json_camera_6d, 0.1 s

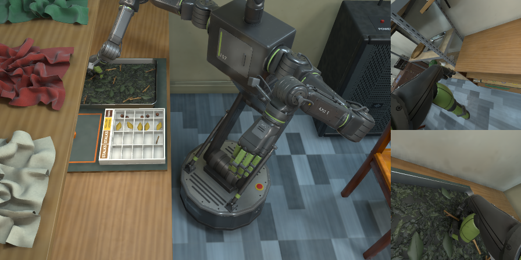R -460 -244 1750, -7 63 77, -84 -46 30, 7, tips 18 31 106, 18 62 108, 7 44 74, -10 40 66, -21 39 60. L 141 75 1050, -4 64 77, 72 -51 47, 96, tips 15 12 123, 21 -106 124, 4 -106 125, -13 -107 122, -28 -104 102. Base. Camera 1231, 5 -64 -77
{"right": {"position": [-0.460, -0.244, 1.750], "rotation": [-0.546, 0.624, -0.559, -0.835, -0.459, 0.304], "gripper": 0.007, "thumb": [0.018, 0.031, 0.106], "index": [0.018, 0.062, 0.108], "middle": [0.007, 0.044, 0.074], "ring": [-0.010, 0.040, 0.066], "little": [-0.021, 0.039, 0.060]}, "left": {"position": [0.141, 0.075, 1.050], "rotation": [-0.688, -0.576, 0.442, 0.724, -0.508, 0.466], "gripper": 0.096, "thumb": [0.015, 0.012, 0.123], "index": [0.021, -0.106, 0.124], "middle": [0.004, -0.106, 0.125], "ring": [-0.013, -0.107, 0.122], "little": [-0.028, -0.104, 0.102]}, "base": [0.000, 0.000, 0.000]}

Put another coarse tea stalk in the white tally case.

{"right": {"position": [-0.459, -0.243, 1.750], "rotation": [-0.546, 0.624, -0.559, -0.835, -0.459, 0.304], "gripper": 0.002, "thumb": [0.018, 0.036, 0.106], "index": [0.018, 0.057, 0.108], "middle": [0.007, 0.044, 0.074], "ring": [-0.010, 0.040, 0.065], "little": [-0.021, 0.039, 0.060]}, "left": {"position": [0.141, 0.075, 1.050], "rotation": [-0.688, -0.576, 0.442, 0.724, -0.509, 0.465], "gripper": 0.096, "thumb": [0.015, 0.012, 0.123], "index": [0.021, -0.106, 0.124], "middle": [0.004, -0.106, 0.125], "ring": [-0.013, -0.107, 0.122], "little": [-0.028, -0.104, 0.102]}, "base": [0.000, 0.000, 0.000]}
